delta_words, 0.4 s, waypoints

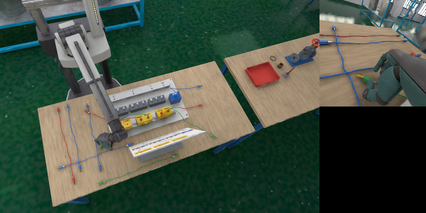R -270 1454 383, -18 94 -28, -89 -3 45, 9, tips 18 28 104, 18 67 105, 6 36 87, -8 31 78, -18 32 70. Base. Camera 2276, 8 90 43, 100 -9 0

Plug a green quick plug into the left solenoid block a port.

R down 24 near 3 ccw 2 open 1t500500500i500500500m500500500r500500499l500500500 B500500500
